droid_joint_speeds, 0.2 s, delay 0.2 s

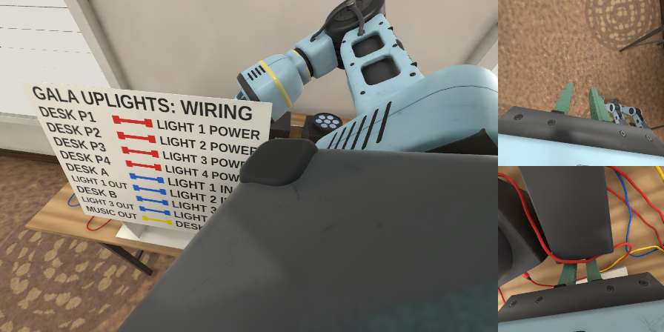R joints -33 116 29 121 -97 60 -52, 392 -381 81, 2 -7 -100, -97 -24 0, 17. L joints 86 125 -52 118 111 -76 -1, 288 571 331, 35 0 -94, -1 -100 0, 30. Torso joints 436. Base. Head -58 48. Camera 139 -66 566, 36 -57 -74, -85 -53 0

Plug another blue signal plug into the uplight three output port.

[0.04, -0.08, -0.04, -0.08, 0.03, 0.01, -0.15, 0.85, 0.00, 0.00, 0.01, 0.01, 0.00, 0.00, 0.01, 0.72, 0.000, 0.000, 0.000, 0.00, 0.00, 0.00]
